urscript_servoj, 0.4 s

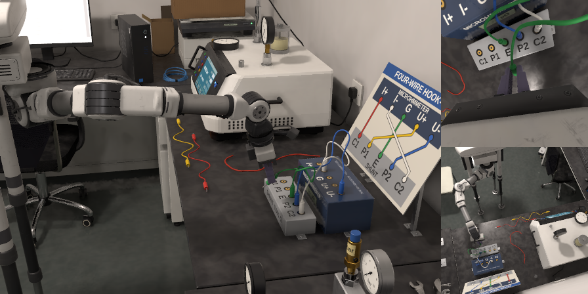R joints 62 108 -108 74 -65 63 18, 847 -260 131, 26 7 -96, -18 -97 -13, 11. Torso joints 622. Camera 418 -1430 804, 22 88 -42, 97 -24 -1
servoj([1.0820, 1.8817, -1.8767, 1.2975, -1.1362, 1.1063, 0.3162])
rq_move(229)
set_torso([0.622])

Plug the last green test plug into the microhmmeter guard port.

servoj([1.0640, 1.8869, -1.8941, 1.3242, -1.3282, 0.7232, 0.3793])
rq_move(255)
